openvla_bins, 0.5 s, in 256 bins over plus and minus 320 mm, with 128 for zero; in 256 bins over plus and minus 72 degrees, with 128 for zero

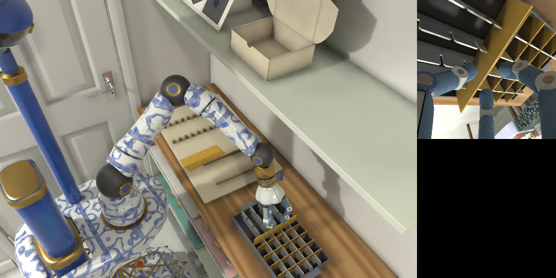R 221 269 1169, 24 88 41, 45 27 -85, 30, tips 0 -21 147, 21 12 147, -20 12 147. Base. Camera 1126, -1 -70 -72

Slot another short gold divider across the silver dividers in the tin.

130 130 125 149 118 137 16 128 130 127 125 127 127 131 126 126 128 128 128
